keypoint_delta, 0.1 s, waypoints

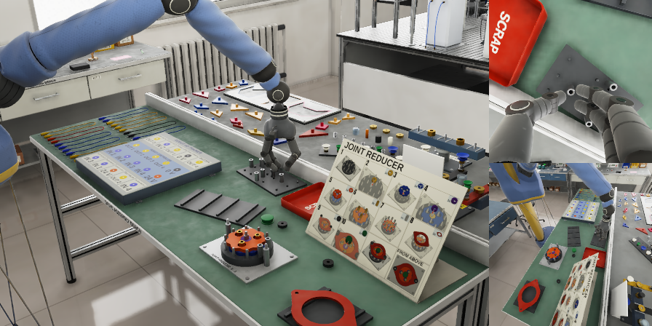R 81 832 1801, 1 100 0, -91 1 42, 16, tips 0 -19 176, 15 19 178, -15 18 178. Base. Camera 905, -2 41 91, 100 6 0

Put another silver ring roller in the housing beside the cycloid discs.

R500506500504500498496500502t500500500i500499500m500500500 B500500500
